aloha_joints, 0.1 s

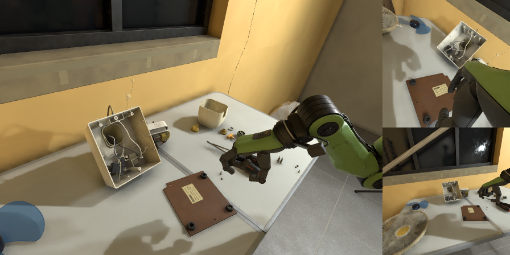R joints -2 10 129 -92 28, 440 -208 825, 4 11 -99, 92 -38 -1, 20, tips 17 22 106, 17 71 108, 6 43 75, -10 40 67. Torso joints 663. Camera 638 169 1211, -12 -82 -55, -99 5 15
[-0.034, 0.182, 2.258, -1.600, 0.496, 0.21, 0.017, 0.022, 0.106, 0.017, 0.071, 0.108, 0.006, 0.043, 0.075, -0.010, 0.040, 0.067, 0.663]

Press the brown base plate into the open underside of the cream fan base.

[-0.027, 0.184, 2.267, -1.616, 0.495, 0.21, 0.017, 0.022, 0.106, 0.017, 0.071, 0.108, 0.006, 0.043, 0.075, -0.010, 0.040, 0.067, 0.638]
